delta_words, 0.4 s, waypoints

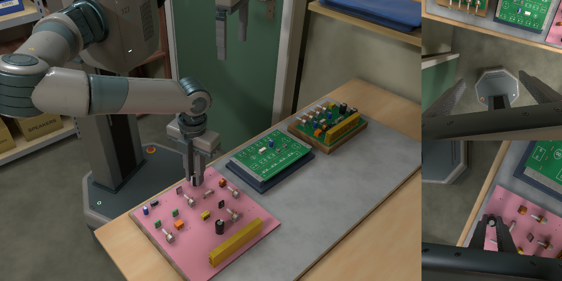R -59 709 705, -2 100 2, 84 3 -53, 20. L 53 489 1032, 0 100 0, -47 0 -88, 128. Base. Camera 753, -2 64 77, 100 2 0

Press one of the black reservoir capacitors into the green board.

R up 13 away 1 tipleft 1 close 20 L left 1 up 1 away 1 tipaway 0 B500500500
